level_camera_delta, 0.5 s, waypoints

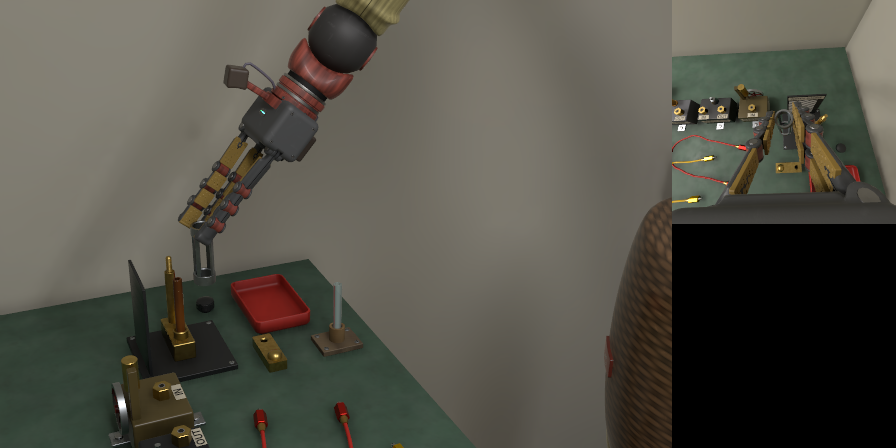R -153 437 955, -59 76 -26, -39 0 92, 27. Camera 654, 1 42 91, 100 -1 0

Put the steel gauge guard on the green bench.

R552573459500500500495
